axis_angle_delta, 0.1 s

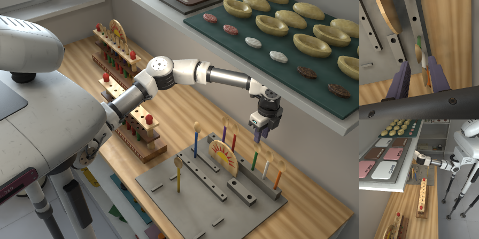R 731 -364 241, 0 0 -100, 98 -22 0, 29. Base. Camera -81 -675 1101, 55 47 -69, 65 -76 0

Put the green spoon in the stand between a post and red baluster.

position: 0.0 0.0 -0.9; rotation: -0.64 0.30 0.71 0.7
base: 0.0 0.0 0.0
